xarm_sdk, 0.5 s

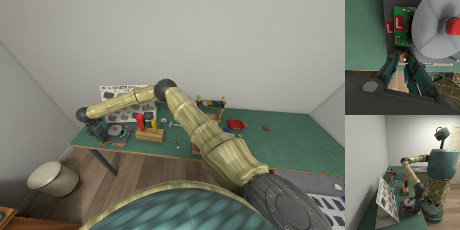R 753 217 44, -1 -1 -100, -72 -69 1, 21. Base. Head -24 44. Camera 125 -34 724, 66 -30 -69, -41 -91 0
arm.set_servo_cartesian([752.7, 217.4, 44.1, 179.5, 0.0, -46.3])
arm.set_gripper_position(157)
base.move(0.0, 0.0, 0.0)
head.move(-24.4, 43.9)

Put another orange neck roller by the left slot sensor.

arm.set_servo_cartesian([752.9, 217.5, 42.8, 179.9, 0.0, -46.3])
arm.set_gripper_position(249)
base.move(-0.2, 0.0, 0.0)
